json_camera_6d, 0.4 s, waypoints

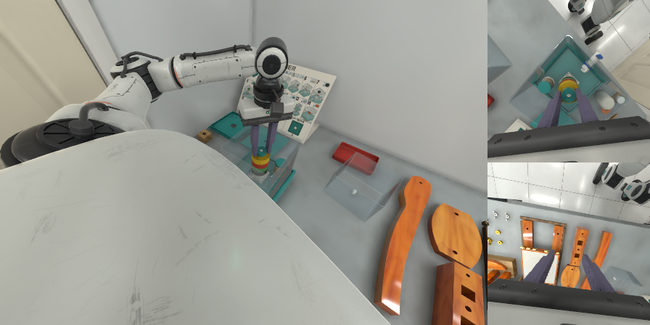R 498 271 177, 13 51 85, -79 -47 40, 67. L 55 -39 546, 0 65 76, -97 19 -17, 35. Base. Head 54 49. Camera 571, 0 -66 -75
{"right": {"position": [0.498, 0.271, 0.177], "rotation": [-0.605, 0.718, -0.344, -0.786, -0.469, 0.403], "gripper": 0.067}, "left": {"position": [0.055, -0.039, 0.546], "rotation": [0.254, 0.734, -0.630, -0.967, 0.190, -0.169], "gripper": 0.035}, "base": [0.000, 0.000, 0.000], "head": [0.949, 0.854]}

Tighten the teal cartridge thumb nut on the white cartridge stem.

{"right": {"position": [0.498, 0.271, 0.177], "rotation": [-0.605, 0.718, -0.344, -0.786, -0.469, 0.403], "gripper": 0.067}, "left": {"position": [0.055, -0.038, 0.547], "rotation": [-0.630, 0.590, -0.505, -0.777, -0.477, 0.411], "gripper": 0.026}, "base": [0.000, 0.000, 0.000], "head": [0.949, 0.854]}
